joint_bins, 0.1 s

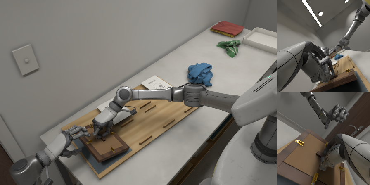R joints 59 25 -53 64 -76 51 122, 657 98 816, 3 31 -95, 9 95 31, 1, tips 18 39 122, 19 63 123, 7 49 68, -11 46 60. L joints 42 60 -53 77 -13 66 78, 618 208 917, 0 -78 -63, -5 63 -77, 61, tips 12 -12 134, 25 -89 135, 6 -89 135, -11 -89 131. Torso joints 621. Base. Camera 39 442 1677, 54 -53 -65, -71 -70 -2

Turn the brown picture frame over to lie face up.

120 126 136 129 136 126 116 0 128 128 128 128 128 128 128 128 128 128 128 128 129 125 127 125 129 132 126 145 128 130 128 128 128 128 128 129 128 128 128 128 128 128 128 128
